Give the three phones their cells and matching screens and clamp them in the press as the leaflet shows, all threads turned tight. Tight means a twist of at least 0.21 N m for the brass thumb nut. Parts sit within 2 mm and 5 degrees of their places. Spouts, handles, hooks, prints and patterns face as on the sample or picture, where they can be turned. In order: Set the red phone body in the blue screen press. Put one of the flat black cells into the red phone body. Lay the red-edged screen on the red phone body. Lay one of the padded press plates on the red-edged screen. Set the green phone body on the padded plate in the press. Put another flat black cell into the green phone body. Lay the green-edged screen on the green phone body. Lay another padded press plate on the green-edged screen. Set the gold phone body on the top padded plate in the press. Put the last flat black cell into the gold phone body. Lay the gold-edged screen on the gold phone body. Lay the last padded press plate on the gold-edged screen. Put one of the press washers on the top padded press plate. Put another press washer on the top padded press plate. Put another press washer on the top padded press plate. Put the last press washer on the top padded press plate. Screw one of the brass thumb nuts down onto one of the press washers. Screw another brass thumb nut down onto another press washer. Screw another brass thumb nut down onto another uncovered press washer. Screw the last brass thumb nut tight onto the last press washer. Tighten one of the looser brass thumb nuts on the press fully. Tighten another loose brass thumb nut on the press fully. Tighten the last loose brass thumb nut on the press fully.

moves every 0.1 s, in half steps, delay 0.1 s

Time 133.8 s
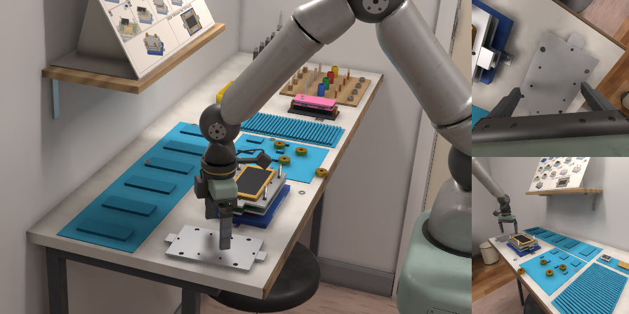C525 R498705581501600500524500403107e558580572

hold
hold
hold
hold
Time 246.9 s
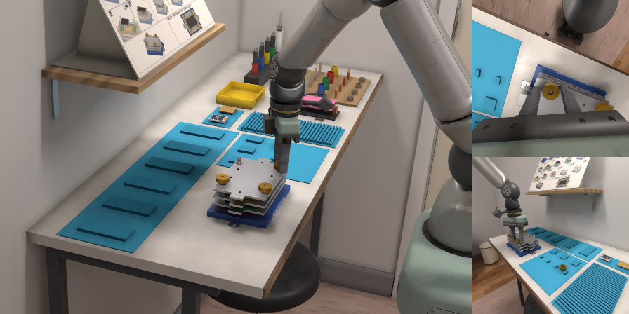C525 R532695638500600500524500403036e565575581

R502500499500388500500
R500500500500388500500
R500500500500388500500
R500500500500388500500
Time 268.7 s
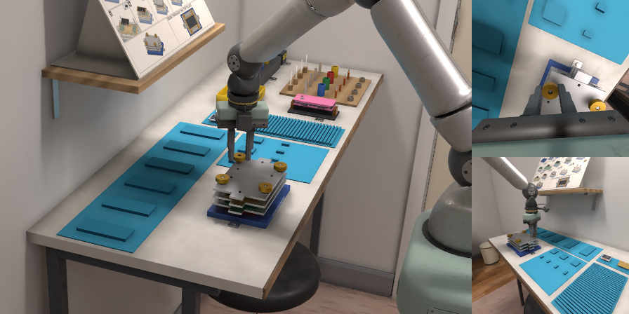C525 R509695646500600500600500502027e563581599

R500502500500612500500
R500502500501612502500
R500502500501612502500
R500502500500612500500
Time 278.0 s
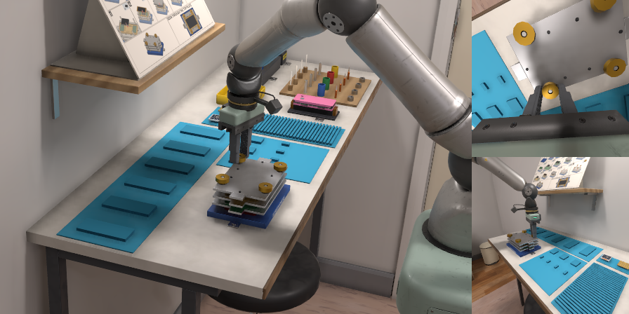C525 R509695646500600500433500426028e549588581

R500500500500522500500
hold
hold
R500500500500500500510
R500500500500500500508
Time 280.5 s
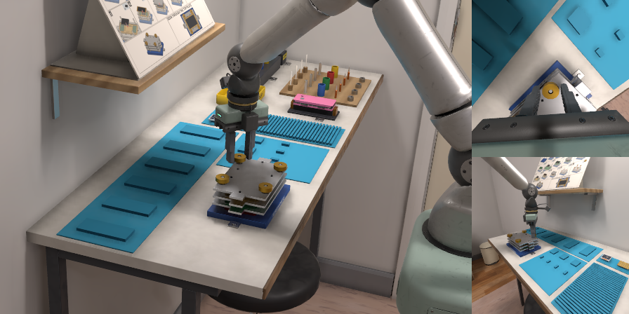C525 R509695646500600500581500559036e565581602

R500500500500388500500
R500500500500388500500
R500500500500390500500
R500502500500390500500
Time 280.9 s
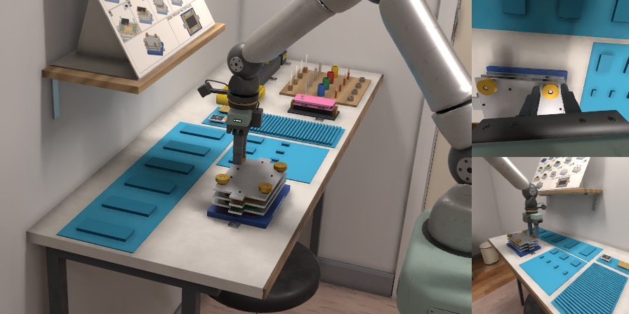C525 R509695646500600500508500600036e570581608

R500502500500390500500
R500500500500388500500
R500498500500388500500
R500500500500388500500
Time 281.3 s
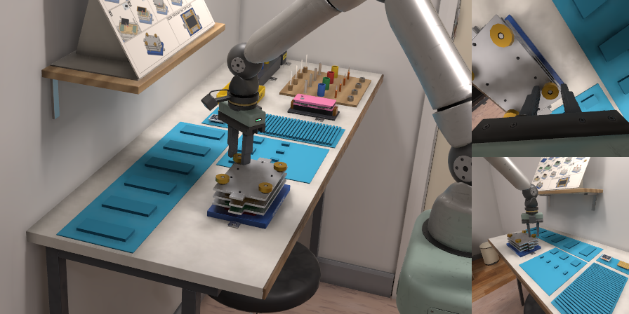C525 R509695646500600500431500572036e574582615

R500500500500390500500
R500500500500390500500
R500500500500388500500
R500500500500388500500
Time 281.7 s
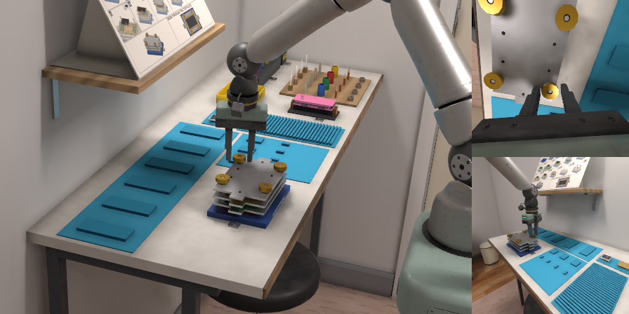C525 R509695646500600500400500495036e578583621

R500500500500398500500
R500500500500436500500
hold
hold
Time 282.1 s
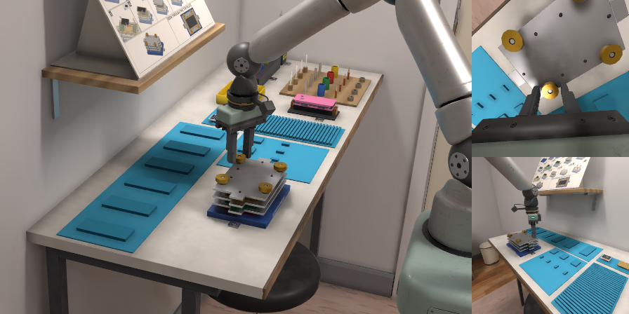C525 R509695646500600500427500432036e581586627

hold
R500500500500500500485
hold
hold
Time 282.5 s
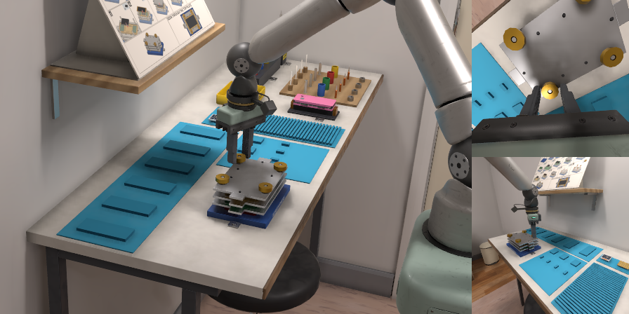C525 R509695646500600500428500431027e581586627

hold
R500500500500526500500
R500500500500572500493
R499500498500602500504
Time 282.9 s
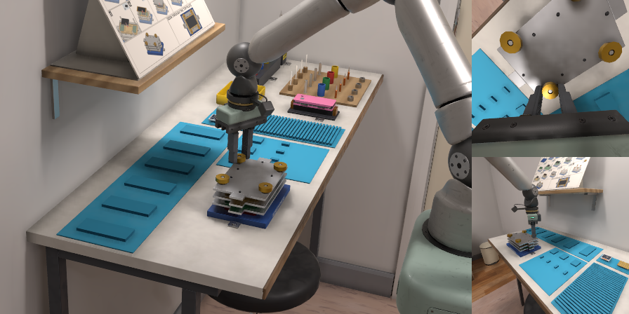C525 R509695646500600500418500443027e581585626

R499500498500610500500
R499500498500612500500
R500500500500612500500
R500500500500612500500
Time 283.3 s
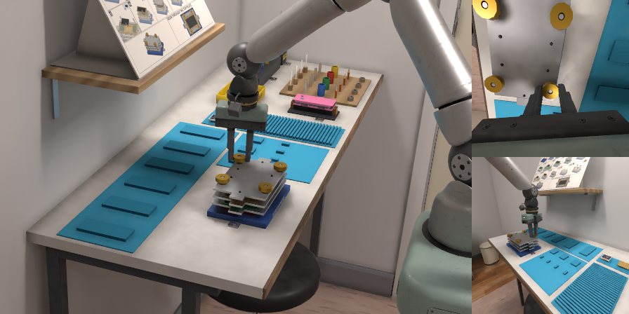C525 R509695646500600500403500523027e577583620

R499500498500612500500
R499500498500612500500
R500500500500612500500
R500500500500610500500
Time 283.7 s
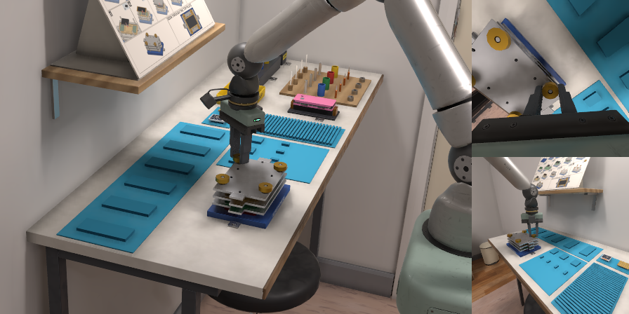C525 R509695646500600500454500589027e573581613

R500500500500610500500
R500500500500612500500
R500500500500612500500
R500500500500612500500
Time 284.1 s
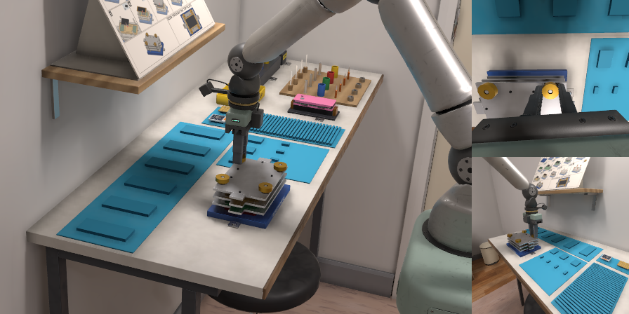C525 R509695646499600500537500593027e568581607

R500500500500612500500
R500500500500612500500
R500500500500612500500
R500500500500612500500
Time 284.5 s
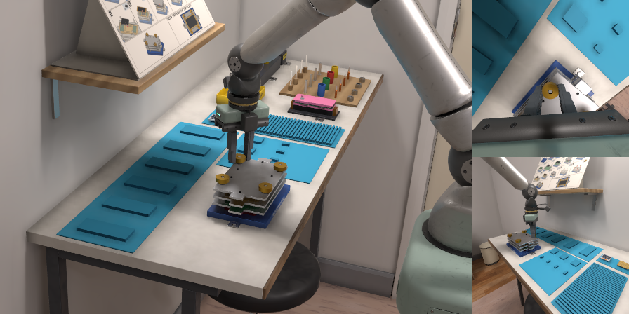C525 R509695646499600500594500533027e564581600

R500500500500610500500
R500500500500612500500
R500500500500612500500
R500500500500612500500
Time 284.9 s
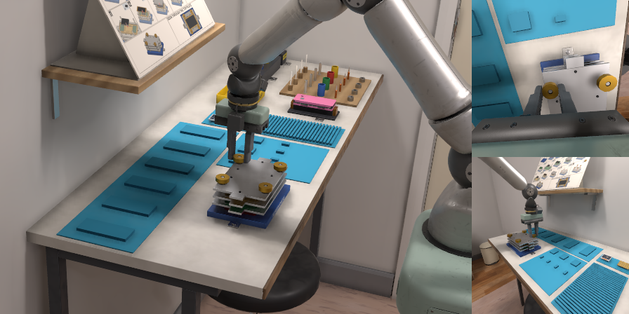C525 R509695646500600500587501450027e559582594

R500500500500612500500
R500500500500610500500
R500502500500610500500
R500502500500612500500
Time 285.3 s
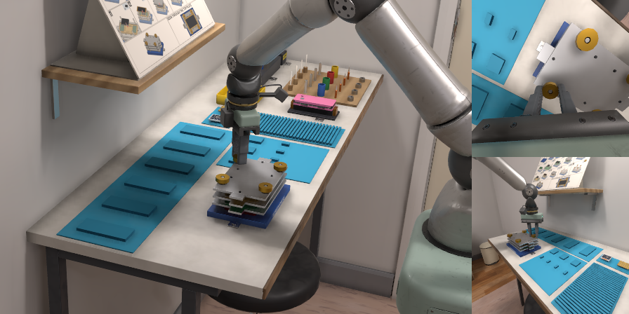C525 R509695646500600500509500400027e553585586

R500502500498612501500
R500502500500612500500
R500502500500612500500
R500500500500586500500
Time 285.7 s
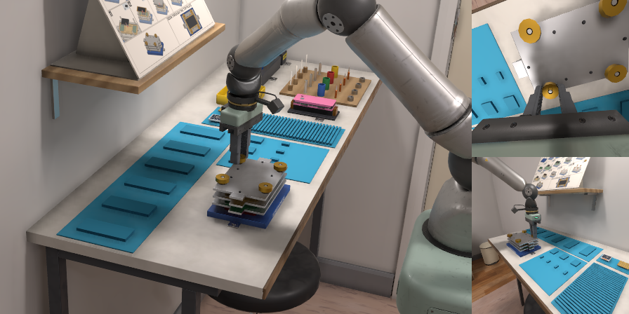C525 R509696646500600500439500421027e549588581

R500500500500540500500
R500500500500510500500
hold
hold
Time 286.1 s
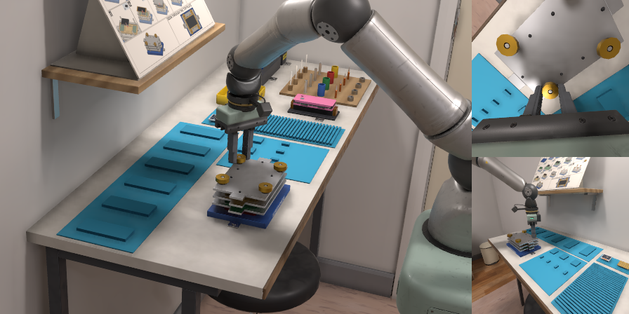C525 R509696646500600500419500442027e547591578

R500500500500500500510
R500500500500500500509
hold
hold
R500500500500474500500
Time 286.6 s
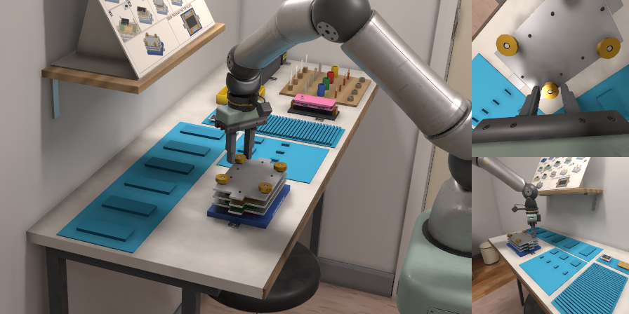C525 R509696646500600500419500442036e547591578

R500500500500428500500
R500500500500398500500
R500500500500388500500
R500500500500386500500
